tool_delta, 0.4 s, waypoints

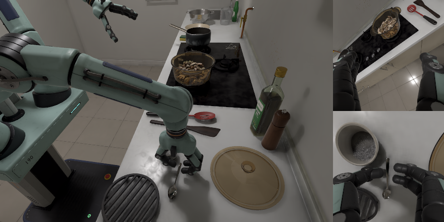R 10 565 367, 3 100 -1, 95 -3 -31, 20, tips 0 -22 158, 15 20 160, -15 20 160. L -244 272 1047, 73 67 -14, -52 41 -75, 152, tips 0 92 177, 15 -91 178, -15 -91 178. Camera 581, -4 64 77, 100 6 0

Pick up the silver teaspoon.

R500498520499500499499t500500500i500500500m500500500 L500500500
